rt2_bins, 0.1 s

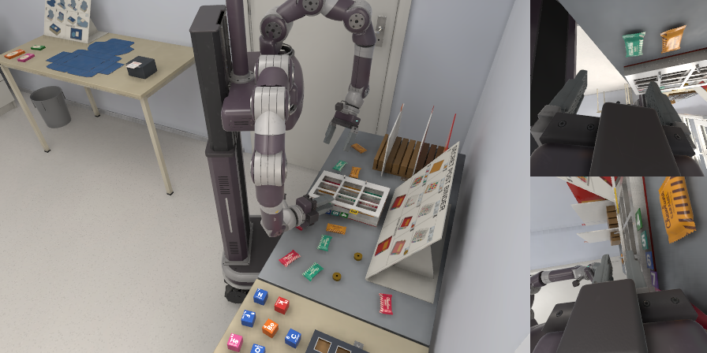R 232 -289 61, 81 57 -15, -7 -16 -98, 24. L 286 5 85, -37 -52 -77, 63 -75 21, 94. Base. Camera 100 -1232 1016, -6 75 -66, 100 4 -5

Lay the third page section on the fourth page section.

0 121 123 142 128 128 128 189 128 128 128 128 128 128 0 128 128 128
